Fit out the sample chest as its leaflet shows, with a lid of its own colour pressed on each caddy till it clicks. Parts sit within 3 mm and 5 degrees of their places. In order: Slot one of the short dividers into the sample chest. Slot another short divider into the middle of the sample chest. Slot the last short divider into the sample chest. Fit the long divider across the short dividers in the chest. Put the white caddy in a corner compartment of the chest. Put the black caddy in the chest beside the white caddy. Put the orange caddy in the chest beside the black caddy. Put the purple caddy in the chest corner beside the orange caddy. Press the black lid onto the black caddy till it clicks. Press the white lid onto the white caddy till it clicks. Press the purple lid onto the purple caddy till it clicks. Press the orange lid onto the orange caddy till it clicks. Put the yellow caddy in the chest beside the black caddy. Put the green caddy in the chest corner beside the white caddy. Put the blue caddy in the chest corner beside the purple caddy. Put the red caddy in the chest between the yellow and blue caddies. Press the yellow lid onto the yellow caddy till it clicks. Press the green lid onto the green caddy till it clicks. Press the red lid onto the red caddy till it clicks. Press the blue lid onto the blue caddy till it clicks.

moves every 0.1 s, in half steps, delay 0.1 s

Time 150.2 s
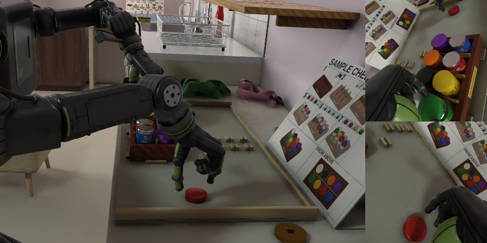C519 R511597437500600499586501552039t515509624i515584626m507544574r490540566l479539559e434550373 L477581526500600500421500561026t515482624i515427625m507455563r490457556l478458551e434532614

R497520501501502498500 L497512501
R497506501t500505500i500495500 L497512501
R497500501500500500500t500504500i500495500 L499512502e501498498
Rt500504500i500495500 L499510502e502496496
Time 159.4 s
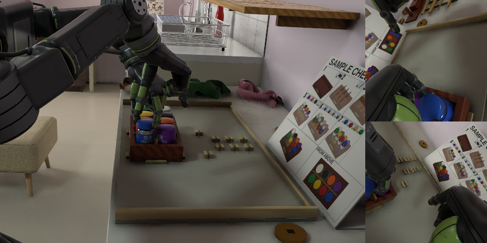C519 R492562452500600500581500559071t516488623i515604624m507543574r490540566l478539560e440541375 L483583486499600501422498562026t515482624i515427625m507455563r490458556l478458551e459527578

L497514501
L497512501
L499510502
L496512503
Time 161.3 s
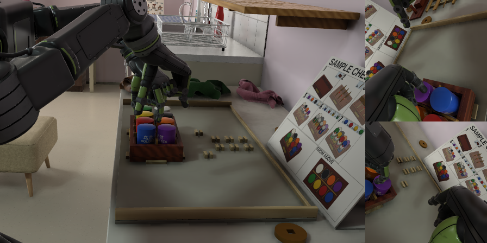C519 R492562452500600500581500559071t516488623i515604624m507543574r490540566l478539560e440541375 L482578494499600501420499560037t515489624i515418625m507456570r490459562l478460556e456525585

L495472620500490500500m500500502r500500502
L493472619500490500500e422494587
L494474617503488499500r500501501l501500501e416492582
L495474615502488501500i500499500r500501501
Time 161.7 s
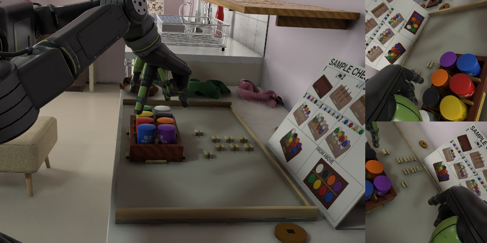C519 R492562453500600500581500559071t516488623i515604624m507543574r490540566l478539560e439541375 L482571520499600500415500553070t515511623i515395624m506457574r490459565l478460558e440523606

L497472616502490501500
L494474617500490500500r500500501l500501501
L494476608500490500500
L495476595502490501500
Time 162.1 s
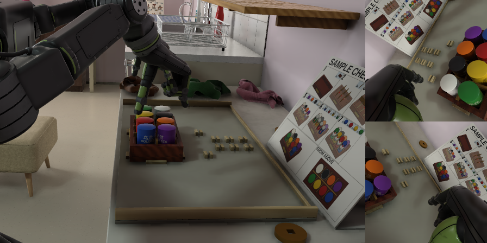C519 R492562453500600500581500559071t516488623i515604624m507543574r490540566l478539560e439541375 L481566542500600500412499547072t515512623i515394624m506456574r490460565l479460559e420526621

L496482571502492501500
L498488546
L499494522
L499498506
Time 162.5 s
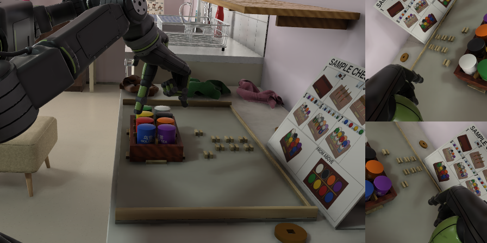C519 R492562453500600500581500559071t516488623i515604624m507543574r490540566l478539560e439541375 L480562561500600500409500541071t515512623i515394624m506456574r490460566l479461560e408528627

hold
hold
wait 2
L499498497
hold
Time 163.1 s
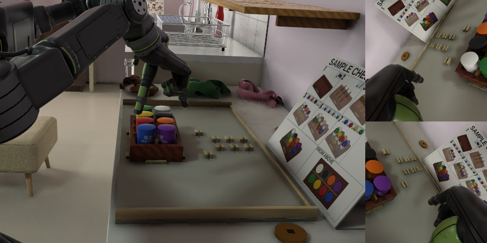C519 R492562453500600500581500559071t516488623i515604624m507543574r490540566l478539560e440541375 L480562562499600500409499541071t515512623i515394624m506456574r490460566l479461560e408529627

hold
L498498499
hold
hold
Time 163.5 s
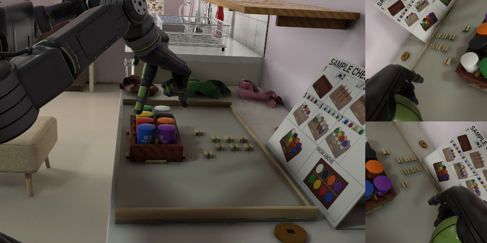C519 R492562453500600500581500559071t516488623i515604624m507543574r490540566l478539560e440541375 L480562562499600500409499541071t515512623i515394624m506456574r490460566l479461560e408528627

hold
hold
hold
hold
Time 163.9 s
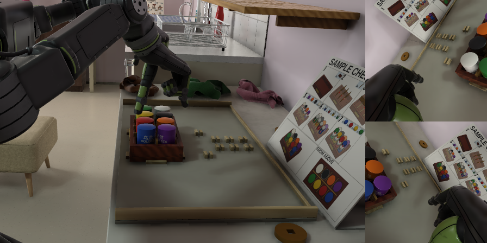C519 R492562453500600500581500559071t516488623i515604624m507543574r490540566l478539560e440541375 L480562562499600500409499541071t515512623i515394624m506456574r490460566l479461560e408528627

done
